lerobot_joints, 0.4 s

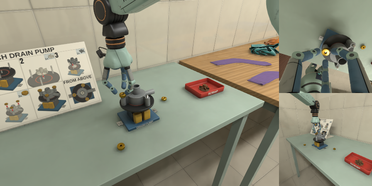R joints -38 27 73 -8 72 115, 444 338 153, 0 -1 -100, 27 -96 1, 33, tips 0 -24 146, 21 13 146, -22 12 146. Torso joints 155. Camera -51 311 422, 86 -6 -51, -10 -99 -5
{"j1.pos": -38.2, "j2.pos": 27.0, "j3.pos": 73.1, "j4.pos": -7.8, "j5.pos": 71.6, "j6.pos": 114.7, "grip.pos": 24, "thumb_x.pos": 0.0, "thumb_y.pos": -24.1, "thumb_z.pos": 146.4, "index_x.pos": 21.5, "index_y.pos": 13.0, "index_z.pos": 146.5, "middle_x.pos": -22.0, "middle_y.pos": 12.0, "middle_z.pos": 146.4, "t1.pos": 155.2}

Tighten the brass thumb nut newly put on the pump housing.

{"j1.pos": -38.1, "j2.pos": 27.0, "j3.pos": 72.8, "j4.pos": -7.7, "j5.pos": 71.8, "j6.pos": 78.0, "grip.pos": 23, "thumb_x.pos": 0.0, "thumb_y.pos": -24.2, "thumb_z.pos": 146.4, "index_x.pos": 21.4, "index_y.pos": 12.5, "index_z.pos": 146.2, "middle_x.pos": -20.8, "middle_y.pos": 11.7, "middle_z.pos": 146.1, "t1.pos": 155.2}
